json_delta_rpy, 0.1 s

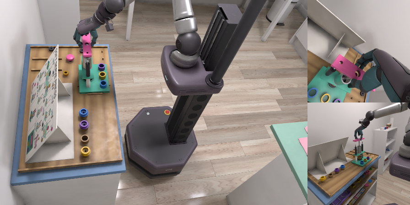R 523 -56 262, 2 -2 -100, 100 1 2, 30, tips 15 22 124, 23 67 125, 6 67 125, -10 43 56, -22 41 51. Base. Camera 546 880 1116, -25 -55 -79, -97 19 17

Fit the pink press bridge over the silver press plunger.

{"arm": {"position": {"x": 0.1, "y": -0.2, "z": -2.7}, "grip": 0.16}}
